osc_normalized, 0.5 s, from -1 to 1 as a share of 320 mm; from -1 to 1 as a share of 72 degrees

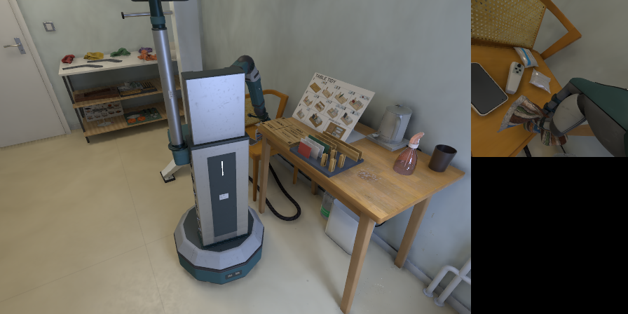R 401 -485 595, 0 0 -100, 56 -83 0, 4, tips 16 26 124, 21 46 124, 5 46 125. Base. Camera -1085 248 1475, 79 -27 -56, -33 -94 -2

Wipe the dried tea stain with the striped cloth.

[-0.012, 0.327, -0.002, -0.001, 0.003, 0.084, 1.00, 0.000, 0.000, 0.000, 0.000, 0.000, 0.000, 0.000, 0.000, 0.000, 0.000, 0.000, 0.000]
